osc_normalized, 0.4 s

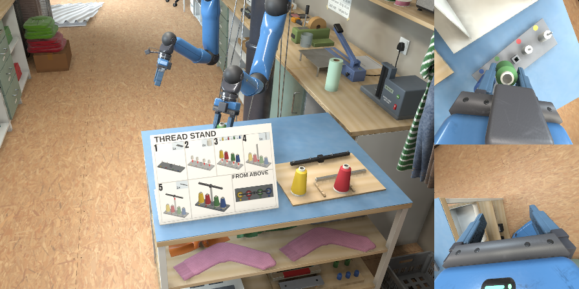R 430 -246 953, 41 -2 -91, -58 -78 -24, 94. L 628 380 1003, 41 11 -91, 25 -97 -1, 45. Base. Camera 1669 1296 1836, -62 -56 -54, -68 74 2

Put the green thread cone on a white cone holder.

[0.000, 0.000, 0.000, 0.000, 0.000, 0.000, -1.00, -0.003, 0.002, -0.225, 0.000, 0.000, 0.000, 0.25, 0.000, 0.000, 0.000]
